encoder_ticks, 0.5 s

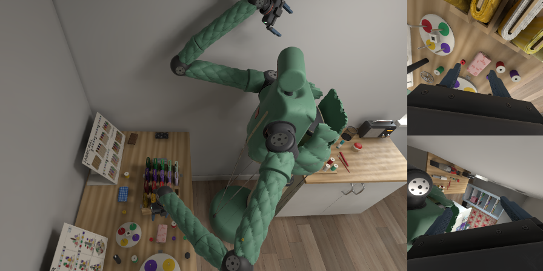R joints 94 -4 3 133 11 75 54, 114 -288 966, -82 -23 -52, -30 -60 74, 110. L joints 60 69 -89 115 55 -75 -12, 631 445 136, 12 20 -97, -90 -40 -19, 64. Torso joints 901. Base. Camera 485 950 1462, -3 -65 -76, -99 -7 10
3118,1998,2083,3557,2172,2906,2660,110,2733,2835,1040,3361,2671,1189,1914,64,901,0,0,2048

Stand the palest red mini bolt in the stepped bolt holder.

3120,1998,2083,3557,2172,2904,2660,110,2732,2775,976,3294,2646,1091,1690,64,901,0,0,2048
